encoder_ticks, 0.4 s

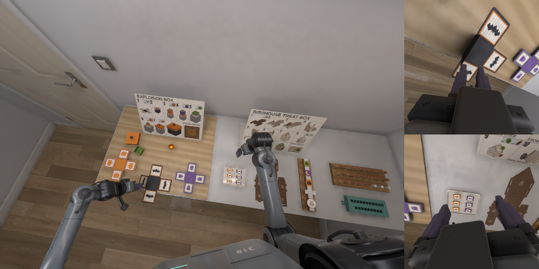R joints -12 -1 7 111 2 -99 -10, 359 -293 202, 0 0 -100, 0 -100 0, 94. L joints -10 43 -11 91 -65 -30 84, 310 337 114, 5 -28 -96, 5 -96 28, 22. Torso joints 762. Base. Camera 215 -11 989, 35 -7 -93, -20 -98 0
1913,2034,2133,3307,2075,925,1936,94,1933,2537,1924,3084,1306,1707,3002,22,762,0,0,2048

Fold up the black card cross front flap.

1912,2034,2132,3307,2075,925,1936,94,1659,2450,2080,3222,1539,1701,3175,22,762,0,0,2048
